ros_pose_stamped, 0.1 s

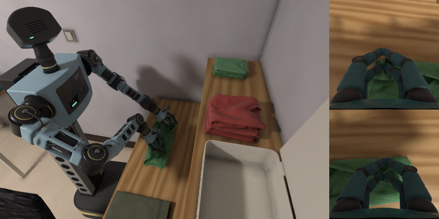R 505 -7 71, 57 -6 -82, -11 -99 -1, 0, tips 18 -1 131, 19 8 133, -19 9 132, -19 -7 133. L 547 189 57, 74 -6 -67, -4 -100 5, 0, tips 19 2 131, 19 -7 133, -19 -11 131, -19 5 132. Base. Camera 661 -608 921, -15 72 -67, 99 16 -5
right_pose: {position: {x: 0.5052, y: -0.0071, z: 0.0707}, orientation: {x: 0.952, y: -0.054, z: 0.302, w: 0.015}}
right_gripper: {position: 0.0000}
right_thumb: {thumb_x: 0.0181, thumb_y: -0.0013, thumb_z: 0.1311}
right_index: {index_x: 0.0186, index_y: 0.0077, index_z: 0.1326}
right_middle: {middle_x: -0.0186, middle_y: 0.0086, middle_z: 0.1324}
right_ring: {ring_x: -0.0186, ring_y: -0.0071, ring_z: 0.1326}
left_pose: {position: {x: 0.5474, y: 0.1888, z: 0.0566}, orientation: {x: 0.915, y: -0.006, z: 0.403, w: 0.031}}
left_gripper: {position: 0.0000}
left_thumb: {thumb_x: 0.0185, thumb_y: 0.0019, thumb_z: 0.1312}
left_index: {index_x: 0.0186, index_y: -0.0070, index_z: 0.1329}
left_middle: {middle_x: -0.0186, middle_y: -0.0105, middle_z: 0.1314}
left_ring: {ring_x: -0.0186, ring_y: 0.0053, ring_z: 0.1323}
base: {forward: 0.0000, left: 0.0000, turn_left: 0.000}

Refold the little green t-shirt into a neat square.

right_pose: {position: {x: 0.5026, y: -0.0078, z: 0.0674}, orientation: {x: 0.953, y: -0.060, z: 0.298, w: 0.019}}
right_thumb: {thumb_x: 0.0182, thumb_y: 0.0248, thumb_z: 0.1127}
right_index: {index_x: 0.0186, index_y: -0.0333, index_z: 0.1006}
right_middle: {middle_x: -0.0186, middle_y: -0.0319, middle_z: 0.1007}
right_ring: {ring_x: -0.0186, ring_y: 0.0334, ring_z: 0.0999}
left_pose: {position: {x: 0.5461, y: 0.1891, z: 0.0554}, orientation: {x: 0.914, y: -0.006, z: 0.404, w: 0.031}}
left_gripper: {position: 0.0001}
left_thumb: {thumb_x: 0.0185, thumb_y: -0.0246, thumb_z: 0.1123}
left_index: {index_x: 0.0186, index_y: 0.0340, index_z: 0.1000}
left_middle: {middle_x: -0.0186, middle_y: 0.0290, middle_z: 0.1026}
left_ring: {ring_x: -0.0186, ring_y: -0.0350, ring_z: 0.1003}
base: {forward: 0.0000, left: 0.0000, turn_left: 0.001}
